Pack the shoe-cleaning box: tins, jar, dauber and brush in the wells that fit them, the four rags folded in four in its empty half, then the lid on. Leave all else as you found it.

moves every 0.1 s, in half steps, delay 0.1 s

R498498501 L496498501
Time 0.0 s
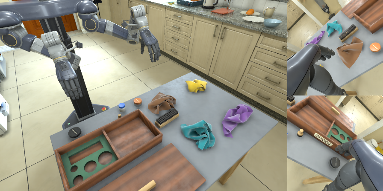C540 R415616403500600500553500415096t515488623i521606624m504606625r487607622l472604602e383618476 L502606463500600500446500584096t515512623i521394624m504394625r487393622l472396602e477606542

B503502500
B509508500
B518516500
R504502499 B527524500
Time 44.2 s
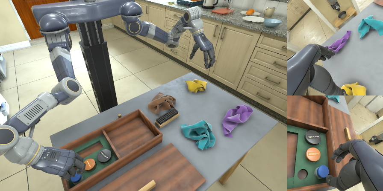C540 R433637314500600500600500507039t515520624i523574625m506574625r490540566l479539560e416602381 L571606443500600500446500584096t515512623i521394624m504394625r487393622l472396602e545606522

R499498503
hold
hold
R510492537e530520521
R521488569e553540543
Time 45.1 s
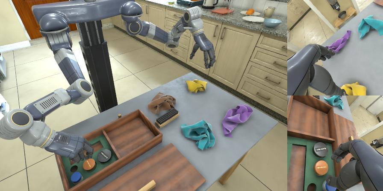C540 R438634329500600499600500510039t515520624i523574625m506574625r490540566l479539560e430608392 L571606443500600500446500584096t515512623i521394624m504394625r487393622l472396602e545606522

R525498561503492501500e606422544
R535500585503488501500e599428562
R539498597501486502500e583444571
R537498597501488502500e568458576
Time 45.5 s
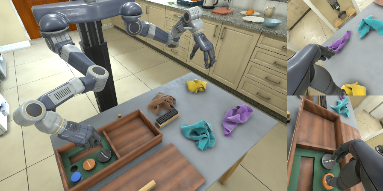C540 R443634341501600499599499515039t515520624i523574625m506574625r490540566l479539560e447597400 L571606443500600500446500584096t515512623i521394624m504394625r487393622l472396602e546606522

R536498595503488501500e558458578
R536500593503488501500e552446579
R536500593500488500500e545440582
R538498593500486500500e534438581
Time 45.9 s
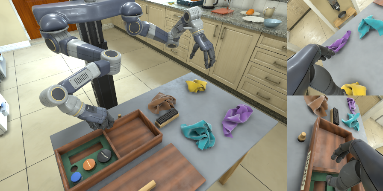C540 R452634362500600500597500524039t515520624i523574625m506574625r490540566l479539560e460586418 L571606443500600500446500584096t515512623i521394624m504394625r487393622l472396602e546606522

R534498588503486501500e526434578
R529502581503488501500e517442568
R524508564500492500500e507454559
R519510549e502456544
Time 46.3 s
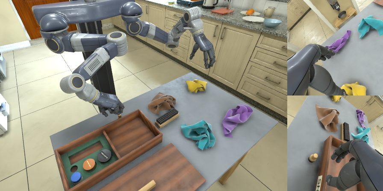C540 R460635381500600500594500533039t515520624i523574625m506574625r490540566l479539560e466573436 L571606443500600500446500584096t515512623i521394624m504394625r487393622l472396602e545606522

R512516534e501478529
R508520523
R503530514
R501534508
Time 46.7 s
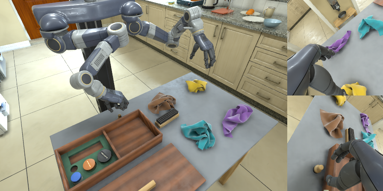C540 R464639390500600500594500535039t515520624i523574625m506574625r490540566l479539560e467569444 L571606443500600500446500584096t515512623i521394624m504394625r487393622l472396602e545606522

R499524504
hold
hold
hold
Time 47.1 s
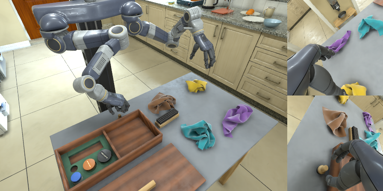C540 R464643391500600500594500535039t515520624i523574625m506574625r490540566l479539560e467571444 L571606443500600500446500584096t515512623i521394624m504394625r487393622l472396602e545606522

hold
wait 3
R498512501
R498524501
R498528501
